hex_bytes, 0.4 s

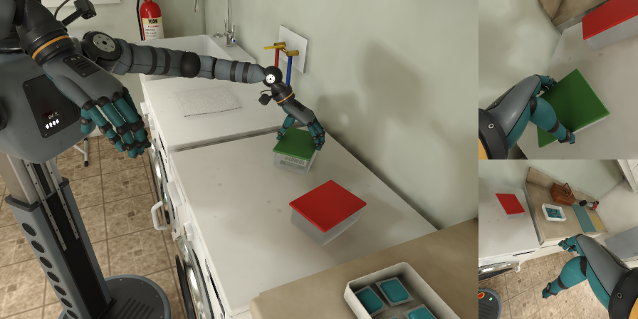R -203 292 474, 0 100 0, 91 0 -41, 96, tips 15 -12 123, 21 106 124, 4 106 125, -13 107 122, -28 104 102. L 193 580 904, 3 100 0, -90 3 44, 96, tips 15 19 120, 21 -111 121, 4 -110 123, -13 -110 120, -28 -103 102. Camera 646, 0 58 81, 100 -1 0

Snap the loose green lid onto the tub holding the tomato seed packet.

81E8208078077FC8010008008008008008008008008008008008008008008008007F37D675C8418087F60007F58D27BF7FF77D7D57FF79C7DE7FD7A47E18017EE7F5
